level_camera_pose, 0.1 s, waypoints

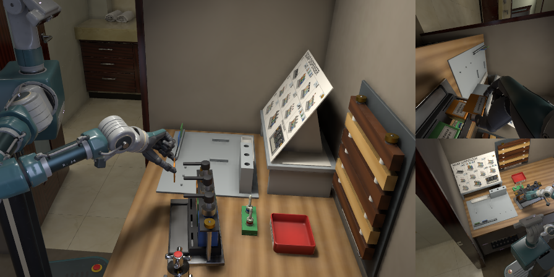R -87 568 908, 71 70 4, -6 0 100, 30, tips 14 15 124, 15 76 125, 6 44 66, -10 42 59, -22 40 54. Base. Camera 750, 1 47 88, 100 -2 0
R478642477571570504494500600030t500500500i500500500m500500500r500500500l500500500 B500500500

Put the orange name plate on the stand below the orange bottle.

R482657477571571502498500600015t500506499i501494499m500500501 B500500501
